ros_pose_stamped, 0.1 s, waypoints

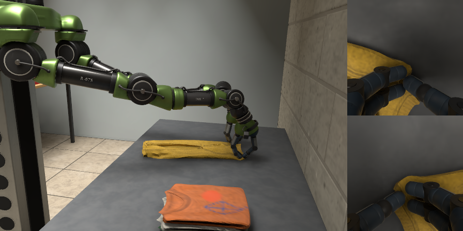R 825 -53 816, -6 6 -100, -99 13 7, 0, tips 0 -8 143, 12 9 143, -12 9 144. L 821 84 821, -2 -6 -100, 99 15 -3, 0, tips 0 6 143, 12 -7 145, -12 -6 145. Base. Camera 566 -1142 1268, -1 97 -26, 100 2 1
right_pose: {position: {x: 0.8254, y: -0.0530, z: 0.8163}, orientation: {x: 0.658, y: -0.751, z: -0.044, w: 0.002}}
right_gripper: {position: 0.0001}
right_thumb: {thumb_x: 0.0000, thumb_y: -0.0085, thumb_z: 0.1427}
right_index: {index_x: 0.0115, index_y: 0.0088, index_z: 0.1434}
right_middle: {middle_x: -0.0115, middle_y: 0.0088, middle_z: 0.1441}
left_pose: {position: {x: 0.8208, y: 0.0844, z: 0.8206}, orientation: {x: 0.651, y: 0.758, z: -0.029, w: 0.009}}
left_gripper: {position: 0.0000}
left_thumb: {thumb_x: 0.0000, thumb_y: 0.0064, thumb_z: 0.1427}
left_index: {index_x: 0.0115, index_y: -0.0067, index_z: 0.1449}
left_middle: {middle_x: -0.0115, middle_y: -0.0063, middle_z: 0.1445}
base: {forward: 0.0000, left: 0.0000, turn_left: 0.000}

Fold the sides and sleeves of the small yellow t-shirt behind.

right_pose: {position: {x: 0.8256, y: -0.0543, z: 0.8493}, orientation: {x: 0.659, y: -0.751, z: -0.043, w: 0.000}}
right_gripper: {position: 0.0005}
right_thumb: {thumb_x: 0.0000, thumb_y: -0.0063, thumb_z: 0.1419}
right_index: {index_x: 0.0115, index_y: 0.0066, index_z: 0.1439}
right_middle: {middle_x: -0.0115, middle_y: 0.0086, middle_z: 0.1442}
left_pose: {position: {x: 0.8214, y: 0.0841, z: 0.8586}, orientation: {x: 0.651, y: 0.758, z: -0.029, w: 0.011}}
left_gripper: {position: 0.0002}
left_thumb: {thumb_x: 0.0000, thumb_y: 0.0041, thumb_z: 0.1417}
left_index: {index_x: 0.0115, index_y: -0.0048, index_z: 0.1439}
left_middle: {middle_x: -0.0115, middle_y: -0.0048, middle_z: 0.1439}
base: {forward: -0.0003, left: 0.0003, turn_left: 0.001}
